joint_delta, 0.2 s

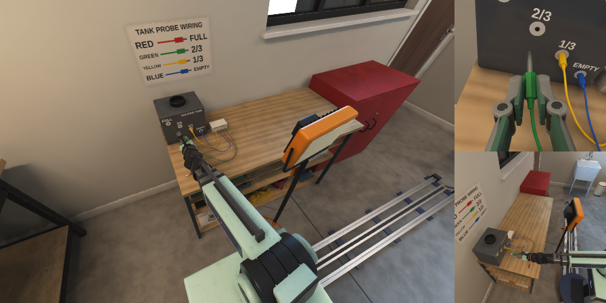R joints -7 76 26 31 122 11 44, 764 55 931, 95 -4 -32, 6 -96 28, 13. Torso joints 635. Base. Camera 27 138 1623, 61 -28 -74, -41 -91 0

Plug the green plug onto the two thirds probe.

R486555525525694658324487 B500500500
